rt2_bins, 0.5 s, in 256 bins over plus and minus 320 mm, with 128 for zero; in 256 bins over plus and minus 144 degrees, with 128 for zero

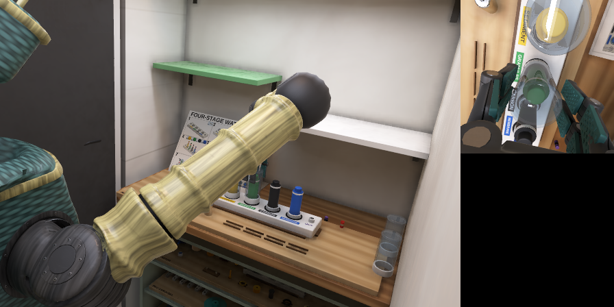R 856 -237 981, 1 0 -100, 99 -15 1, 63. Base. Camera -314 -626 1479, 87 36 -33, 41 -91 9

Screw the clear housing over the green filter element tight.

0 128 128 128 128 128 133 112 128 128 128
